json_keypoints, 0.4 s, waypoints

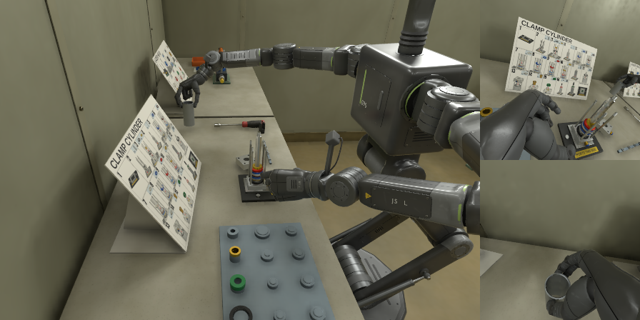R 656 -422 114, 5 57 -82, 100 -9 0, 40, tips 15 17 124, 23 72 125, 6 73 125, -10 42 56, -22 42 51. L 386 168 145, 0 -85 -53, -100 0 0, 39, tips 15 -9 124, 15 -84 125, 7 -43 74, -10 -40 66, -22 -39 59. Base. Camera 558 833 614, -9 -84 -53, -100 9 2
{"right": {"points": [650.0, -490.4, 212.3, 626.6, -418.9, 114.2, 686.2, -424.5, 114.2], "thumb": [14.8, 17.4, 124.4], "index": [23.4, 71.9, 125.2], "middle": [5.7, 72.6, 125.5], "ring": [-9.8, 41.9, 56.1], "little": [-21.7, 41.6, 50.5]}, "left": {"points": [386.5, 269.4, 208.3, 356.5, 167.6, 145.0, 415.6, 167.4, 144.8], "thumb": [15.1, -9.5, 124.3], "index": [14.9, -84.1, 125.4], "middle": [6.6, -43.2, 73.8], "ring": [-10.3, -40.0, 65.9], "little": [-21.7, -39.2, 59.3]}, "base": [0.0, 0.0, 0.000]}

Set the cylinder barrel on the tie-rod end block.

{"right": {"points": [650.6, -490.2, 212.0, 634.5, -419.3, 113.8, 679.5, -423.5, 113.8], "thumb": [17.0, 40.3, 119.1], "index": [22.0, 60.1, 122.5], "middle": [6.4, 61.0, 121.3], "ring": [-9.9, 41.4, 56.7], "little": [-21.4, 41.6, 50.4]}, "left": {"points": [387.2, 269.0, 208.1, 357.3, 167.2, 144.7, 416.3, 167.0, 144.7], "thumb": [14.9, -10.0, 124.3], "index": [14.9, -84.3, 125.4], "ring": [-10.4, -40.0, 66.0], "little": [-21.4, -39.1, 59.3]}, "base": [-2.2, 1.1, 0.000]}
